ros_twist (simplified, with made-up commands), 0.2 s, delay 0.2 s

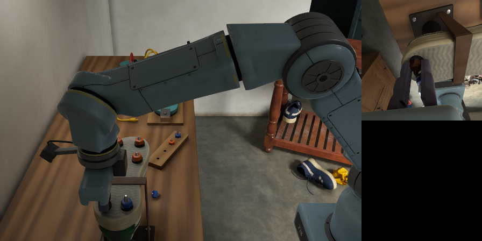R 624 98 204, 1 0 -100, 2 -100 0, 15. Camera 491 570 681, 0 -83 -55, -100 0 1

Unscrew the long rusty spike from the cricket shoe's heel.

twist: {linear: {x: 0.012, y: 0.005, z: -0.005}, angular: {x: 0.02, y: 0.01, z: 1.96}}
gripper: {position: 0.000}
